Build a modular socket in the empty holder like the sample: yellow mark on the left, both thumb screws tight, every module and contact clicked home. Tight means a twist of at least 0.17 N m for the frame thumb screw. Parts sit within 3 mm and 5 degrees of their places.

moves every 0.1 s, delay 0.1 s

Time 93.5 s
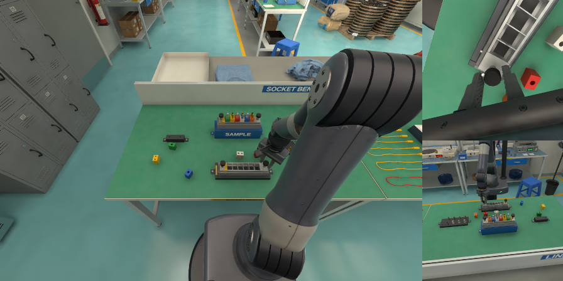C552 R561659341500600500425500566031e548533293 E500552

hold
R500500500500501500484
hold
hold
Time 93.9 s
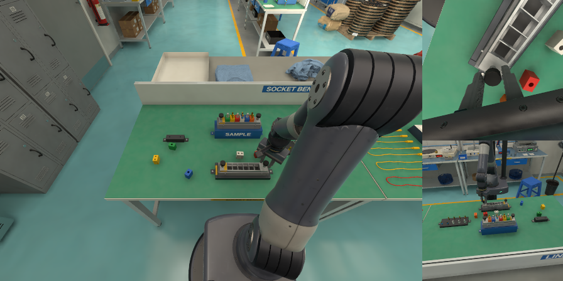C552 R561659341500600500424500565025e548533293 E500552

hold
R501500500500503500500
R501500500500522500500
R501500499500543500500
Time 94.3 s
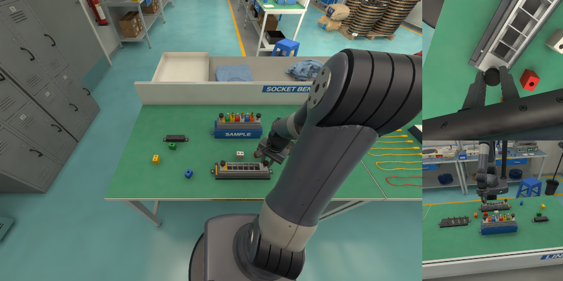C552 R561659341500600500428500569023e548533293 E500552

R501500499500552500500
R500500500500554500500
R500500499500554500500
R501500499500553500500
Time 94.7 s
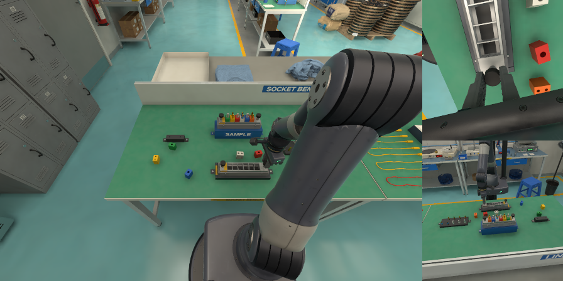C552 R561659341500600500496500600023e548533293 E500552

R501500499500554500500
R501500499500554499500
R501500499500554499500
R501500499500555500500
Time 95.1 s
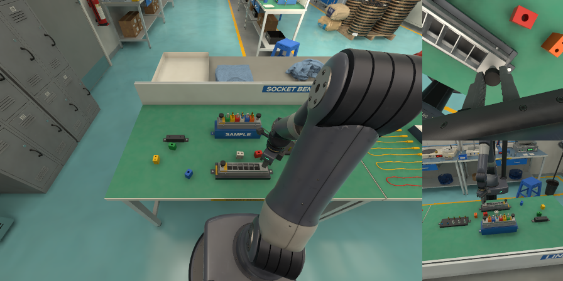C552 R561659341500600500569500572023e548533293 E500552

R501499499500554500500
R500499499500553500500
R500499499500554500500
R500499499500554500500
